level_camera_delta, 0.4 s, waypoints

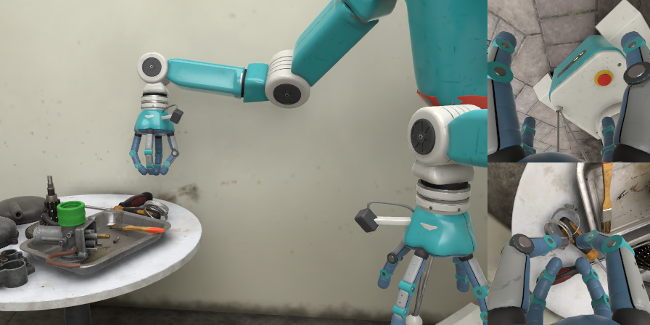R -194 284 1053, -1 95 -30, -100 1 7, 26, tips 0 -20 123, 20 0 123, 0 20 123, -20 0 123. L 236 329 575, 0 100 0, -63 1 78, 126, tips 0 73 123, 73 0 123, 0 -73 123, -73 0 123. Camera 396, 0 25 97, 100 0 0

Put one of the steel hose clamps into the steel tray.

R498562481498502500501t500500500i500500500m500500500r500500500 L500500500
